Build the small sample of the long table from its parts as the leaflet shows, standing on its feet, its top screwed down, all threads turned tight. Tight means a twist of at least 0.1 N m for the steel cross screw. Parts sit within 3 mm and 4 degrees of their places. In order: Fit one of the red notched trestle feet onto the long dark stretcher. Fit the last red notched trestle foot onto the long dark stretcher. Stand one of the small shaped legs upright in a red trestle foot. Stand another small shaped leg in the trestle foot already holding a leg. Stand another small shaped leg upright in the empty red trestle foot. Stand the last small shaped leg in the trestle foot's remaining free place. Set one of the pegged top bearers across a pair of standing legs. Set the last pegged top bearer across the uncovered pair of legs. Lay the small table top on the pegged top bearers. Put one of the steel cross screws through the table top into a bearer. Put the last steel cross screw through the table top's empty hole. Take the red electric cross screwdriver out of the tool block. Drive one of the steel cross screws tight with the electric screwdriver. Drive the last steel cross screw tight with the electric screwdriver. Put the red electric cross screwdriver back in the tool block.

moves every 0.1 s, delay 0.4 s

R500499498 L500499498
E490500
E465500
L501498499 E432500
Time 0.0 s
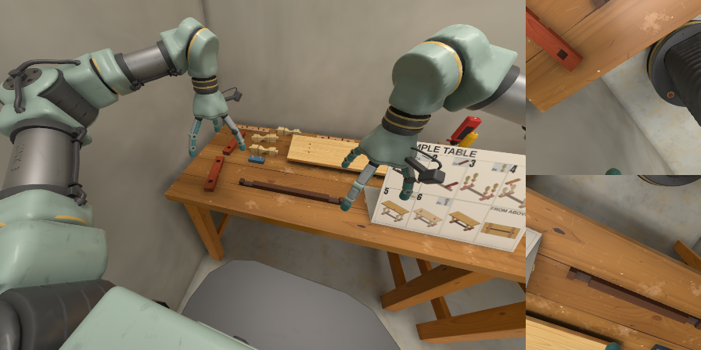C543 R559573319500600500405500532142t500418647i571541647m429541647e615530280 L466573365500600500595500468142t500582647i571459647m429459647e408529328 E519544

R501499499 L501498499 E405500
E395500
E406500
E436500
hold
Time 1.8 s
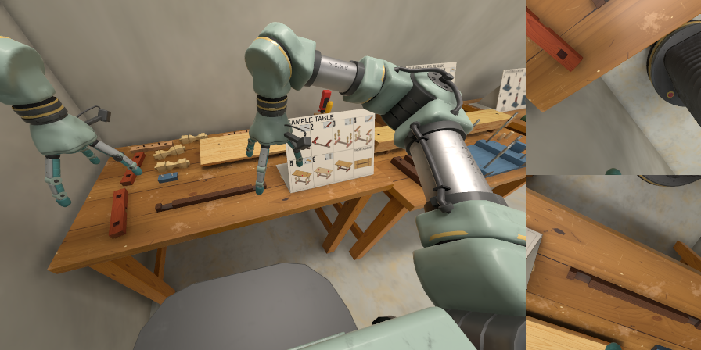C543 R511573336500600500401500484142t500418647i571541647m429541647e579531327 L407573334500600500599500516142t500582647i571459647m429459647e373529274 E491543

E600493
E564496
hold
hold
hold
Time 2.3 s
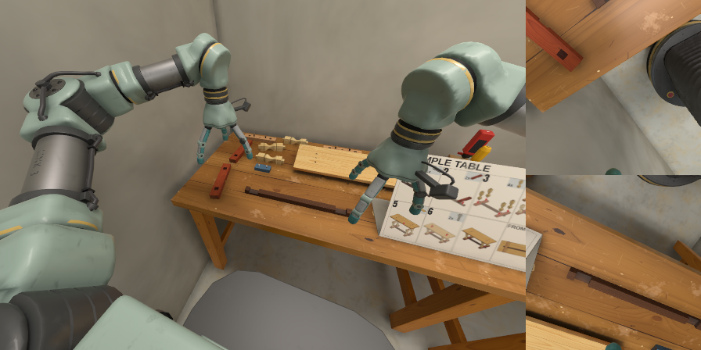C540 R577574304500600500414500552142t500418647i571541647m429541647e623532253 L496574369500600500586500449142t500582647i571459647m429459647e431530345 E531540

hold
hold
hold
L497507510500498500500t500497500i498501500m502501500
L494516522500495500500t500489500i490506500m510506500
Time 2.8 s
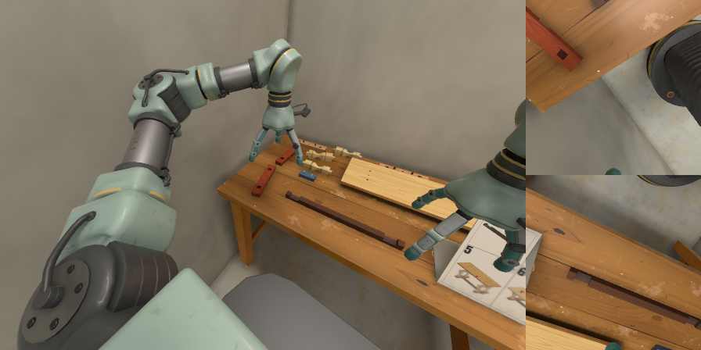C539 R585574295500600500421500561142t500418647i571541647m429541647e625532239 L512574369500600500579500439142t500582647i571459647m429459647e444530352 E537540

L490528538500491500500t500488500i490506500m510506500
L487536548501489500500t500490500i491505500m509506500
L484547549501489500500t500493500i491505500m509505500
L482555544501490500500t500495500i490506500m510505500
L480562538501491500500t500495500i491505500m510505500
L479565533501492500500t500494500i491505500m510506500
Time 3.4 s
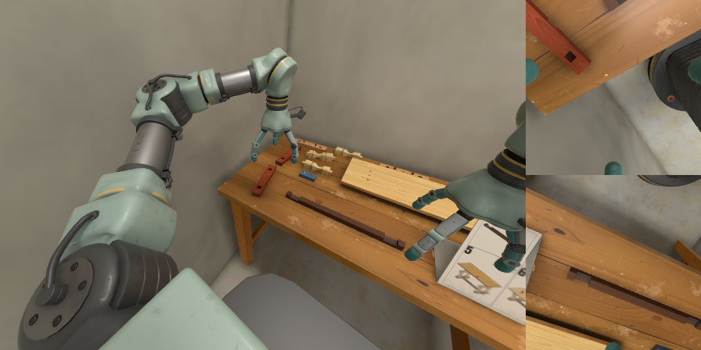C539 R585574295500600500421500561142t500418647i571541647m429541647e625532239 L509582379500600499584500446123t500569647i560465647m440465647e444534353 E537540

L479566531501492500500t500493500i490506500m510506500
L480564529501493500500t500492500i490506500m510506500
L485551523501495500500t500492500i491505500m508505500
L490535515501496500500t500492500i496502500m504503500
L495518507t500492500i497502500m503502500
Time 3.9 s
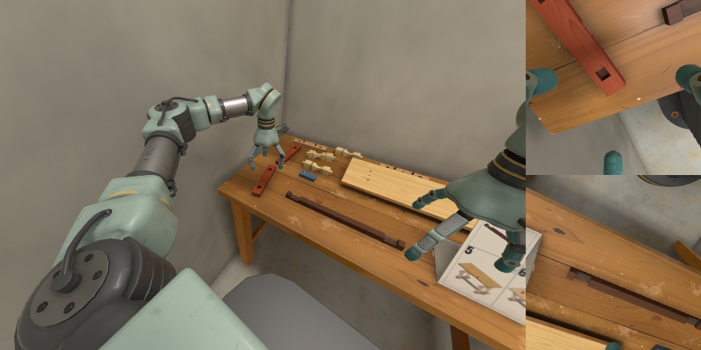C539 R585574295500600500421500561142t500418647i571541647m429541647e625532239 L501609396500600499591500458092t500559647i545474647m456475647e444547355 E537540

Lt500491500
Lt500496499i490506498m510505498
Lt500497500i499501500m501500500
Lt500498500i501499500
L500498499
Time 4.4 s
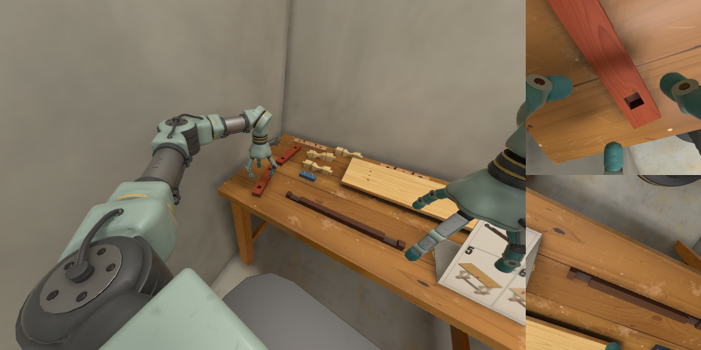C540 R585574295500600500421500561142t500418647i571541647m429541647e625532239 L498621402500600500592500462074t500547647i538478647m462478647e445555355 E537540

L500502499m498499500
L500509499
L500519499
L500527499
L500531498
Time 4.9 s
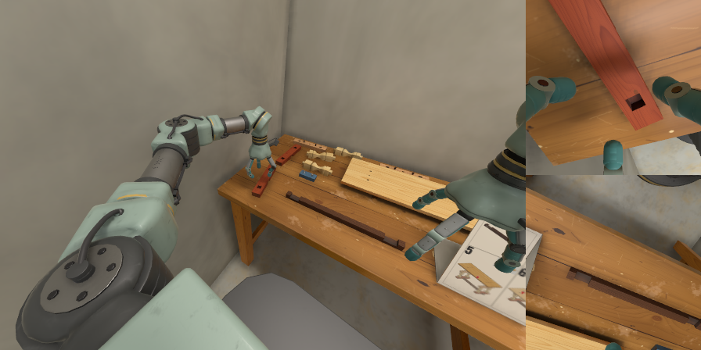C539 R585574295500600500421500561142t500418647i571541647m429541647e625532239 L497622402500600500592500462069t500543647i537479647m464479647e444555355 E537540

L500531498
L500525498
L500518498
L500510498
L500504499
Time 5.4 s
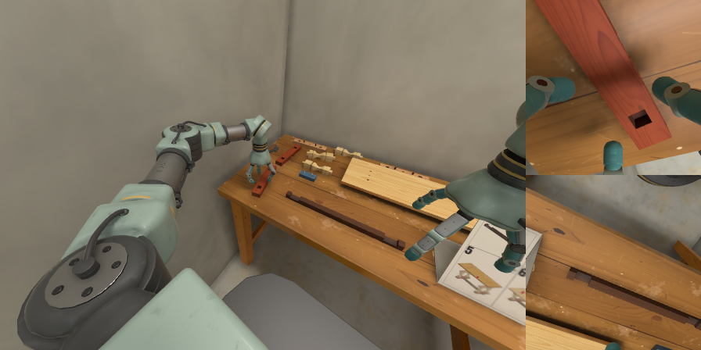C539 R585574295500600500421500561142t500418647i571541647m429541647e625532239 L497633402500600500592500462070t500543647i537479647m463479647e446561355 E537540

hold
hold
Lt500495500i496503500m504503500
hold
Lt500495500i496503500m505503500
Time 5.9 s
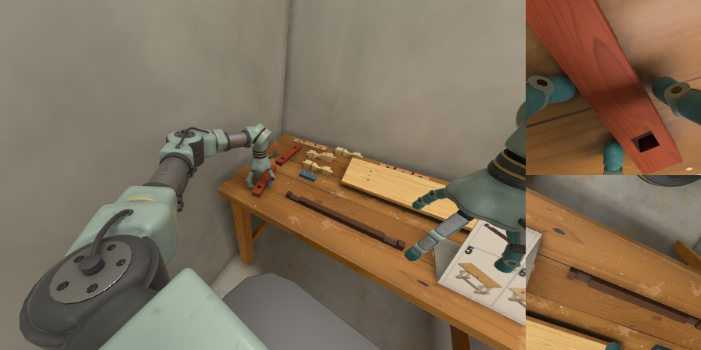C539 R585574295500600500421500561142t500418647i571541647m429541647e625532239 L497637402500600500592500462070t500543647i537479647m463479647e446564355 E537540

Lt500495500i496502500m505502500
Lt500494500i495502500m505502500
Lt500500499i495502500m505503500
Lt500502500i496503500m505503500
Li501500500m505504500
Lm505504500
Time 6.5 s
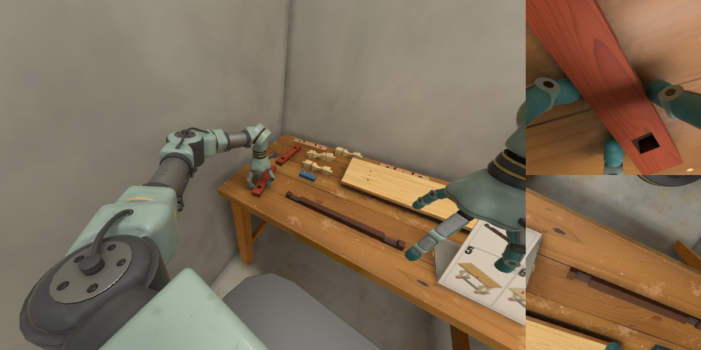C539 R585574295500600500421500561142t500418647i571541647m429541647e625532239 L497637402500600500592500462056t500536647i531482647m470482647e446564355 E537540

Lm505504500
Lt500498499i498501499m502502499
Lt500487496i485509495m513508494
Lt500476492i473516488m524515486
Lt500471488i470518483m530520480
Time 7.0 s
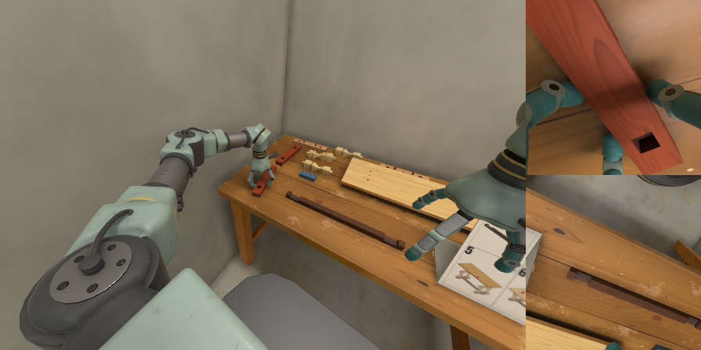C539 R585574295500600500421500561142t500418647i571541647m429541647e625532239 L497637402500600500592500462053t500539647i530482647m475485647e446564355 E537540

L500498498t500470488i480517487m521519485
Li485516489m516518487
L500496498i490516492m510518490
L500492498i491517492m510519490
L500484498
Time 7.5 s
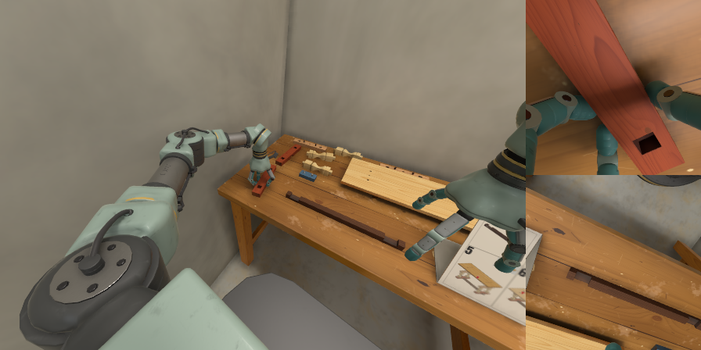C540 R585574295500600500421500561142t500418647i571541647m429541647e625532239 L497637402500600500592500462029t500536646i508487640m494487640e446564355 E537540

L500474498
L500466498i492518491m509520490
L500461498
L500464499i492519491m508521490
L500472499
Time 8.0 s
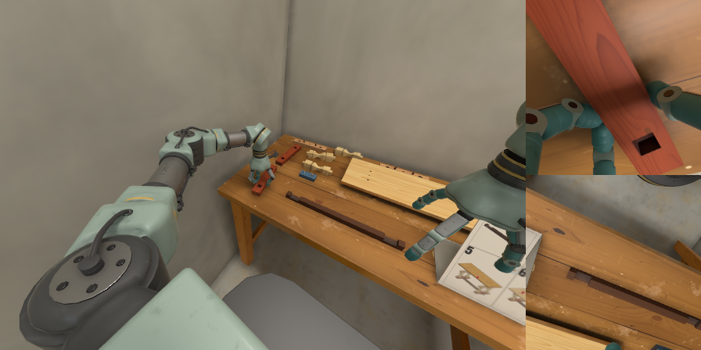C540 R585574295500600500421500561142t500418647i571541647m429541647e625532239 L497634402500600500592500462028t500536646i508487640m495487640e446562355 E537540

L500481499
Li493519492m507521491
hold
L500497498t500469488i494519492m506522491
hold
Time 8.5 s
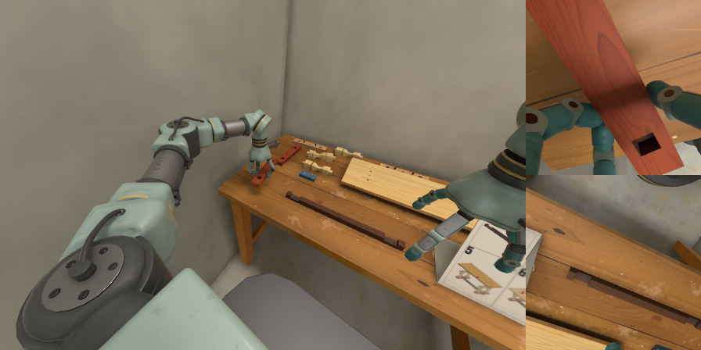C539 R585574295500600500421500561142t500418647i571541647m429541647e625532239 L497622402500600500592500462028t500537646i508487640m495487640e445555355 E537540

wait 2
Li495519492m504522491
L500497498
L500496497
hold
Li496520493m503523492
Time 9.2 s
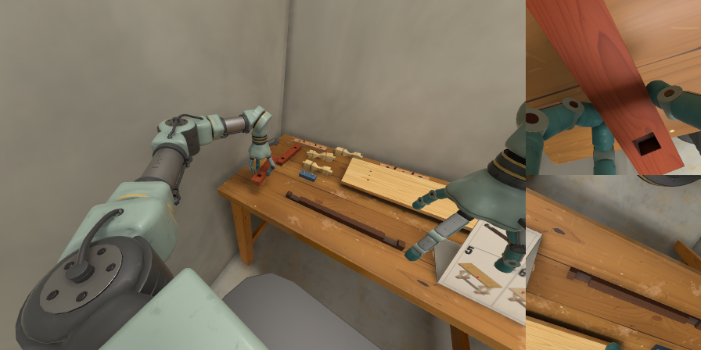C540 R585574295500600500421500561142t500418647i571541647m429541647e625532239 L497621402500600500592500462028t500537646i508488641m495487641e444555355 E537540

hold
hold
L503497495
L508496489500501499500t500468487i498520493m502523492
L522496477501504498500
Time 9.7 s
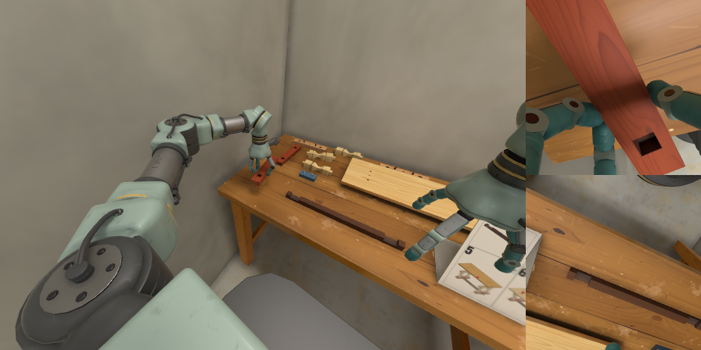C539 R585574295500600500421500561142t500418647i571541647m429541647e625532239 L497621402500600500592500462028t500537647i508488641m495488641e444555355 E537540

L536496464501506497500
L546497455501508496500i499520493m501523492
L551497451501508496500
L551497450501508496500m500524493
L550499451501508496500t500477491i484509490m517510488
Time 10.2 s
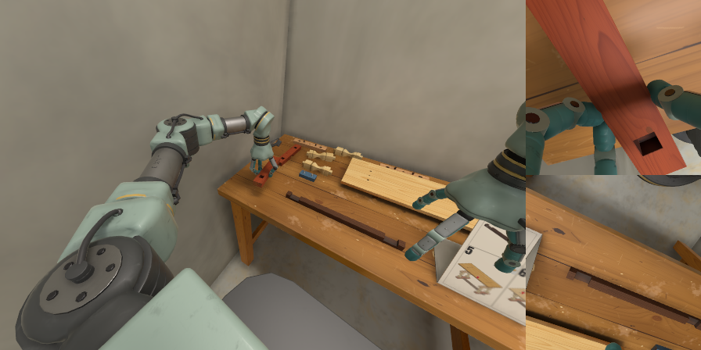C540 R585574295500600500421500561142t500418647i571541647m429541647e625532239 L503620396501600501591499459028t500538647i508488641m495488641e444555355 E537540

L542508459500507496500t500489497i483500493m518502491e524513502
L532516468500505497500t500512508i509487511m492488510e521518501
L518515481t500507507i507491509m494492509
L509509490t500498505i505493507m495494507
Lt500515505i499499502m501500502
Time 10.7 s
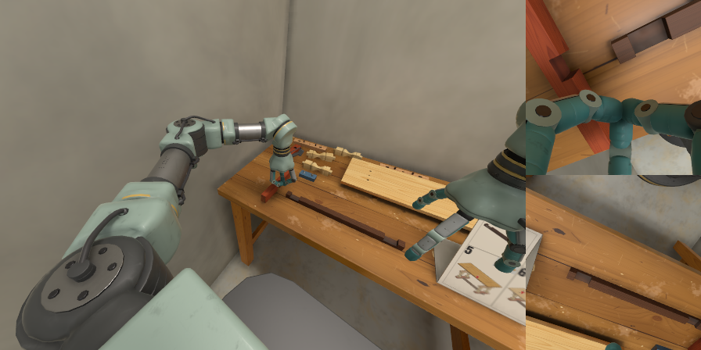C539 R585574295500600500421500561142t500418647i571541647m429541647e625532239 L524621377507600502586495448000t500512641i506501638m495501638e451556356 E537540

Lt500550500i497501501m504502500
Lt500541498i496502500m505502500
Lt500514496i496503500m504502500
Lt500498498i495503500m504502500
Lt500495500i495503500
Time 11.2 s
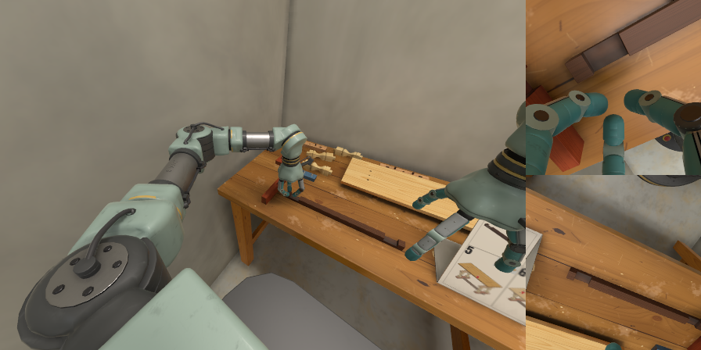C539 R585574295500600500421500561142t500418647i571541647m429541647e625532239 L528625374508600501585494447031t500549650i511494647m492496647e454560356 E537540

Lt500496500
Lt500496500i496502499
Lt500496500
Lt500495500
hold
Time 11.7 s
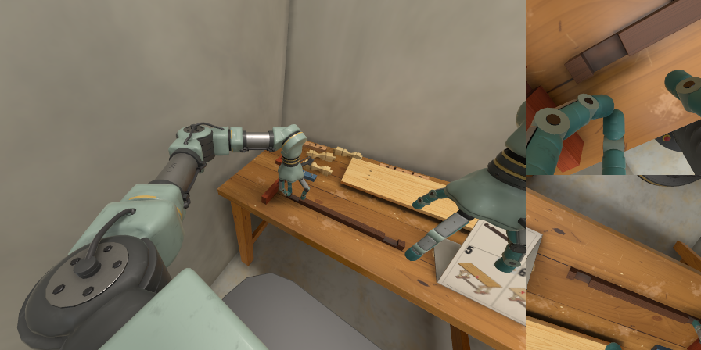C539 R585574295500600500421500561142t500418647i571541647m429541647e625532239 L528625374508600501585494447029t500552647i507497648m494497648e454560356 E537540

Lt500495500
Lt500495500
Lt500495500
Lt500495500
Lt500494500
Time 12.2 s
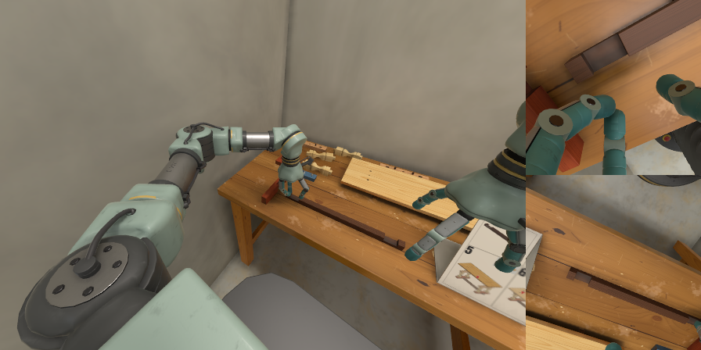C539 R585574295500600500421500561142t500418647i571541647m429541647e625532239 L528625374508600501585494447023t500545647i507497648m494498648e454560356 E537540

Lt500494500
Lt500494500
Lt500494500
Lt500494500
Lt500494500
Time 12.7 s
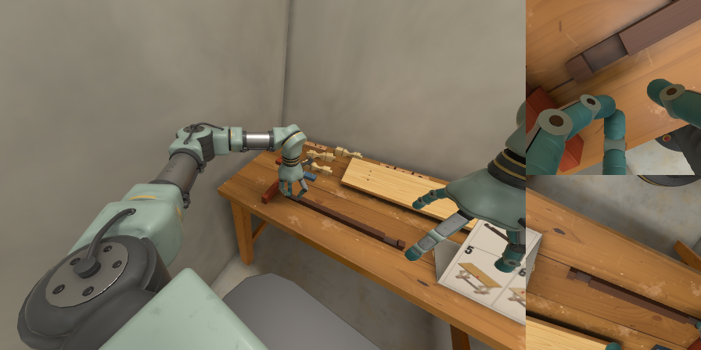C539 R585574295500600500421500561142t500418647i571541647m429541647e625532239 L528625374508600501585494447018t500537647i507497648m494498648e454560356 E537540

Lt500494500
Lt500494500
Lt500494500
Lt500494500
Lt500494500
